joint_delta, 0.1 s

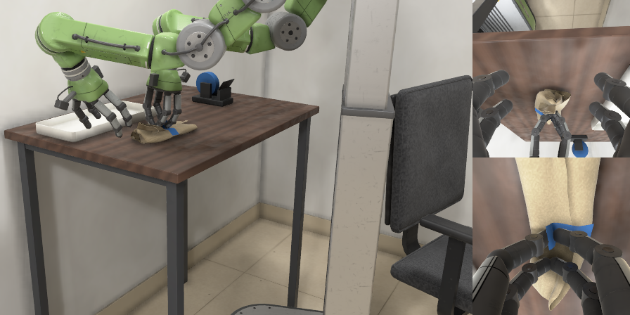R joints -25 -26 48 76 36 -110 -94, 411 -41 37, 11 6 -99, -90 42 -8, 0, tips 18 -4 148, 18 10 148, -18 4 148, -18 -7 148. L joints 6 9 25 64 149 146 -82, 484 133 77, -20 -45 -87, 91 -42 0, 90, tips 18 53 147, 18 -53 147, -18 -53 147, -18 53 146. Torso joints 837. Base. Camera -56 1344 441, 17 -93 -32, -98 -19 3

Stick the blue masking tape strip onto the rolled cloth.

R498493492513485522488500t501513494i500483492m500483491r500516492 L500502498498502497502499t500500500i500500500m500500500r500499501 B500500500
